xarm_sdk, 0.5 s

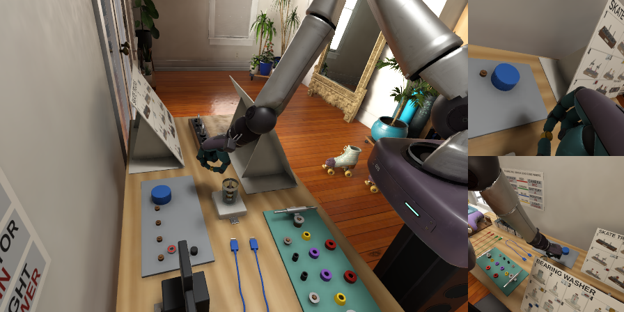R 506 -219 104, 4 -2 -100, 87 -49 5, 2, tips 18 34 106, 19 57 108, 6 44 65, -9 41 59, -22 41 53. Base. Camera 497 379 562, -7 -83 -56, -100 3 8
arm.set_servo_cartesian([506.2, -218.5, 103.8, 177.1, 0.0, 60.8])
arm.set_gripper_position(16)
arm.move_thumb(17.8, 33.7, 106.2)
arm.move_index(18.5, 57.3, 108.1)
arm.move_middle(6.4, 43.7, 65.3)
arm.move_ring(-9.4, 40.7, 58.8)
arm.move_little(-21.6, 40.9, 53.1)
base.move(0.0, 0.0, 0.0)

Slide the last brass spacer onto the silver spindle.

arm.set_servo_cartesian([449.7, -177.6, 124.3, 177.6, -0.2, 70.0])
arm.set_gripper_position(0)
arm.move_thumb(17.7, 36.4, 104.7)
arm.move_index(19.4, 52.5, 105.8)
arm.move_middle(6.4, 44.7, 64.7)
arm.move_ring(-10.4, 41.5, 58.0)
arm.move_little(-21.4, 40.9, 52.7)
base.move(-0.1, 0.0, 0.0)
